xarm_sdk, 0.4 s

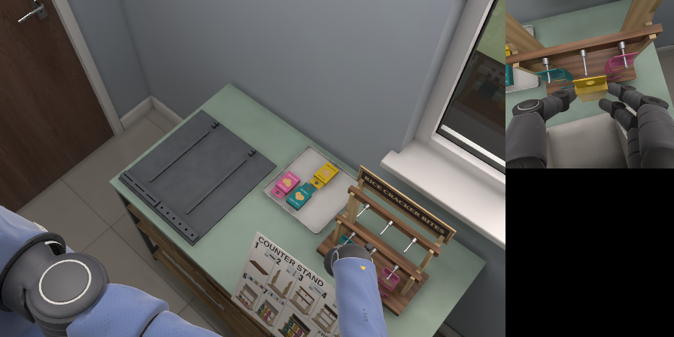R 609 -620 190, 41 -11 -91, -44 -90 -8, 44, tips 0 -34 177, 15 38 179, -15 27 177. Base. Camera 18 -694 1620, 43 31 -85, 52 -85 -4
arm.set_servo_cartesian([608.9, -619.6, 190.0, -174.7, -24.4, -28.3])
arm.set_gripper_position(244)
arm.move_thumb(0.0, -33.6, 176.8)
arm.move_index(15.2, 38.1, 178.6)
arm.move_middle(-15.2, 27.1, 176.9)
base.move(0.0, 0.0, 0.0)

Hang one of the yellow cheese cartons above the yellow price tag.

arm.set_servo_cartesian([620.0, -621.3, 150.3, -175.4, -24.7, -25.6])
arm.set_gripper_position(160)
arm.move_thumb(0.0, -26.8, 175.7)
arm.move_index(15.2, 26.6, 176.6)
arm.move_middle(-15.2, 26.6, 176.9)
